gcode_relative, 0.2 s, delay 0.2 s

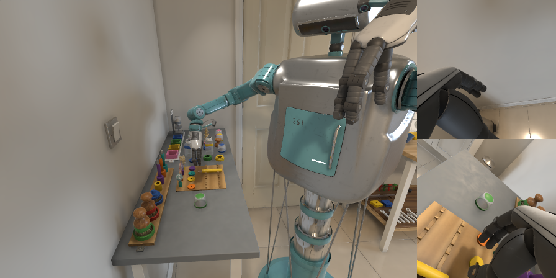R 288 -434 103, -6 -7 -100, 68 73 -9, 38, tips 15 21 124, 24 73 125, 7 73 126. L 396 231 491, 0 0 -100, -100 0 0, 96, tips 15 12 123, 21 -106 124, 4 -106 125. Base. Camera 751 355 570, -52 -77 -37, -82 57 -5

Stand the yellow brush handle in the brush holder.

T1 G91 G1 X-10.8 Y-1.9 Z-3.1 A5.7 B4.9 C2.1 S38.0
